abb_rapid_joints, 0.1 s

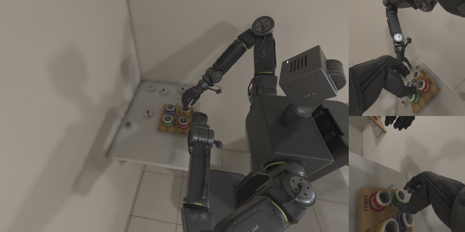R joints 0 128 -18 142 119 5 -23, 397 -230 158, 29 13 -95, 65 69 30, 34, tips 13 16 104, 17 63 105, 3 63 105, -10 63 102, -23 65 92. L joints 94 43 -80 132 95 -39 -7, 346 -45 231, 16 -36 -92, 13 93 -34, 33, tips 13 -17 104, 18 -62 105, 3 -62 106, -10 -62 102, -23 -64 91. Torso joints 698. Camera 387 398 804, 9 -64 -77, -99 -15 1
T_ROB_R: MoveAbsJ [-0.2,127.7,-18.1,142.2,118.9,4.7,-22.9], vmax, fine, tool0;
T_ROB_R: g_MoveTo 33.9;
T_ROB_R: Set_thumb [12.7,16.2,104.2];
T_ROB_R: Set_index [17.5,62.7,105.4];
T_ROB_R: Set_middle [3.0,62.8,104.8];
T_ROB_R: Set_ring [-10.1,62.9,102.0];
T_ROB_R: Set_little [-23.3,64.5,91.8];
T_ROB_L: MoveAbsJ [94.2,42.6,-80.2,132.3,95.2,-39.4,-6.9], vmax, fine, tool0;
T_ROB_L: g_MoveTo 33.2;
T_ROB_L: Set_thumb [12.7,-16.5,104.5];
T_ROB_L: Set_index [17.6,-62.2,105.1];
T_ROB_L: Set_middle [2.9,-62.4,105.5];
T_ROB_L: Set_ring [-10.3,-62.2,102.0];
T_ROB_L: Set_little [-22.8,-64.0,91.3];
Set_torso [698.0];

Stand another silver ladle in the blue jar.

T_ROB_R: MoveAbsJ [13.4,126.2,-37.4,141.6,118.7,9.4,-20.1], vmax, fine, tool0;
T_ROB_R: g_MoveTo 33.4;
T_ROB_R: Set_thumb [12.8,16.3,104.2];
T_ROB_R: Set_index [17.4,62.8,105.4];
T_ROB_R: Set_middle [3.1,62.9,104.8];
T_ROB_R: Set_little [-23.1,64.1,91.9];
T_ROB_L: MoveAbsJ [94.2,42.7,-80.2,132.2,95.3,-39.5,-7.0], vmax, fine, tool0;
T_ROB_L: Set_thumb [12.9,-16.5,104.4];
T_ROB_L: Set_middle [2.9,-62.6,105.6];
T_ROB_L: Set_ring [-10.2,-61.6,102.0];
